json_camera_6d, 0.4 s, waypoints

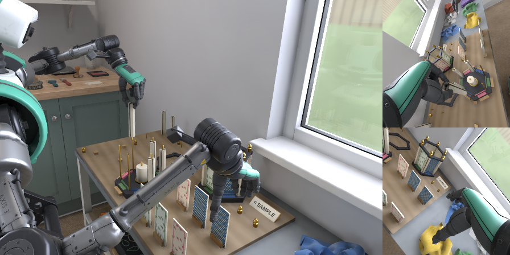R 79 164 662, -5 92 40, 56 -30 77, 96, tips 15 -12 123, 21 106 124, 4 106 125, -13 107 122, -28 104 102. L -208 -81 1049, -5 92 38, -90 -21 39, 6, tips 15 -31 124, 16 -61 125, 6 -43 68, -10 -40 61, -20 -37 57. Base. Camera 637, 4 -92 -38
{"right": {"position": [0.079, 0.164, 0.662], "rotation": [-0.829, -0.259, 0.495, 0.557, -0.303, 0.773], "gripper": 0.096, "thumb": [0.015, -0.012, 0.123], "index": [0.021, 0.106, 0.124], "middle": [0.004, 0.106, 0.125], "ring": [-0.013, 0.107, 0.122], "little": [-0.028, 0.104, 0.102]}, "left": {"position": [-0.208, -0.081, 1.049], "rotation": [-0.438, 0.324, -0.839, -0.897, -0.212, 0.387], "gripper": 0.006, "thumb": [0.015, -0.031, 0.124], "index": [0.016, -0.061, 0.125], "middle": [0.006, -0.043, 0.068], "ring": [-0.010, -0.040, 0.061], "little": [-0.020, -0.037, 0.057]}, "base": [0.000, 0.000, 0.000]}

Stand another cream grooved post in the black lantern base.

{"right": {"position": [0.079, 0.164, 0.662], "rotation": [-0.829, -0.259, 0.495, 0.557, -0.303, 0.773], "gripper": 0.096, "thumb": [0.015, -0.012, 0.123], "index": [0.021, 0.106, 0.124], "middle": [0.004, 0.106, 0.125], "ring": [-0.013, 0.107, 0.122], "little": [-0.028, 0.104, 0.102]}, "left": {"position": [-0.215, 0.005, 1.083], "rotation": [-0.411, 0.336, -0.848, -0.911, -0.196, 0.364], "gripper": 0.000, "thumb": [0.017, -0.050, 0.118], "index": [0.018, -0.044, 0.119], "middle": [0.006, -0.043, 0.069], "ring": [-0.010, -0.041, 0.061], "little": [-0.019, -0.037, 0.056]}, "base": [0.000, 0.000, 0.000]}
